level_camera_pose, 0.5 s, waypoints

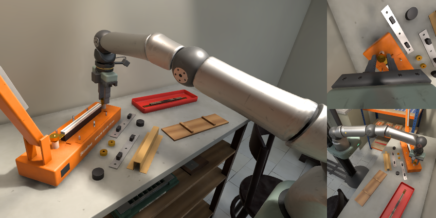R -193 363 753, -3 100 3, 68 4 -73, 30. Base. Camera 465, 6 45 89, 99 -13 0
R452591438497600503568504427030 B500500500

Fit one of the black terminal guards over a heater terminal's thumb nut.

R453586438496600503572505431030
